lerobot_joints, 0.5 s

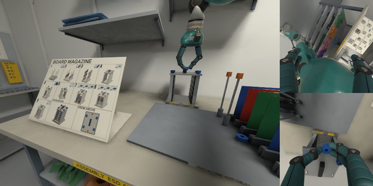R joints 51 121 -45 103 107 -79 -30, 340 -572 232, 10 -16 -98, 82 57 0, 16, tips 0 -18 145, 12 14 146, -12 15 146. L joints -53 30 52 131 -61 87 -59, 94 362 85, 40 -71 -58, 61 -27 75, 126, tips 0 75 145, 12 -74 147, -12 -74 147. Torso joints 479. Base. Head -46 16. Camera 173 -67 231, 67 -69 -28, -72 -70 0
{"right_j1.pos": 51.3, "right_j2.pos": 121.0, "right_j3.pos": -45.3, "right_j4.pos": 102.6, "right_j5.pos": 107.0, "right_j6.pos": -79.5, "right_j7.pos": -29.7, "right_grip.pos": 12, "right_thumb_x.pos": 0.0, "right_thumb_y.pos": -18.3, "right_thumb_z.pos": 145.0, "right_index_x.pos": 11.5, "right_index_y.pos": 13.6, "right_index_z.pos": 145.8, "right_middle_x.pos": -11.5, "right_middle_y.pos": 15.1, "right_middle_z.pos": 145.8, "left_j1.pos": -52.9, "left_j2.pos": 30.3, "left_j3.pos": 51.9, "left_j4.pos": 131.3, "left_j5.pos": -60.9, "left_j6.pos": 86.8, "left_j7.pos": -58.9, "left_grip.pos": 100, "left_thumb_x.pos": 0.0, "left_thumb_y.pos": 75.1, "left_thumb_z.pos": 145.4, "left_index_x.pos": 11.5, "left_index_y.pos": -74.0, "left_index_z.pos": 146.5, "left_middle_x.pos": -11.5, "left_middle_y.pos": -74.1, "left_middle_z.pos": 146.5, "t1.pos": 479.5, "forward.pos": 0.0, "left.pos": 0.0, "turn_left.pos": 0.0, "pan.pos": -45.9, "tilt.pos": 16.1}

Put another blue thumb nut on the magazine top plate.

{"right_j1.pos": 53.5, "right_j2.pos": 113.1, "right_j3.pos": -45.2, "right_j4.pos": 72.1, "right_j5.pos": 107.3, "right_j6.pos": -85.9, "right_j7.pos": -79.8, "right_grip.pos": 1, "right_thumb_x.pos": 0.0, "right_thumb_y.pos": -1.3, "right_thumb_z.pos": 138.0, "right_index_x.pos": 11.5, "right_index_y.pos": 1.3, "right_index_z.pos": 140.9, "right_middle_x.pos": -11.5, "right_middle_y.pos": 1.0, "right_middle_z.pos": 140.1, "left_j1.pos": -52.9, "left_j2.pos": 30.4, "left_j3.pos": 51.9, "left_j4.pos": 131.4, "left_j5.pos": -60.9, "left_j6.pos": 86.8, "left_j7.pos": -58.9, "left_grip.pos": 100, "left_thumb_x.pos": 0.0, "left_thumb_y.pos": 75.1, "left_thumb_z.pos": 145.4, "left_index_x.pos": 11.5, "left_index_y.pos": -74.0, "left_index_z.pos": 146.5, "left_middle_x.pos": -11.5, "left_middle_y.pos": -74.0, "left_middle_z.pos": 146.5, "t1.pos": 479.5, "forward.pos": -0.1, "left.pos": 0.0, "turn_left.pos": 0.0, "pan.pos": -45.9, "tilt.pos": 16.1}
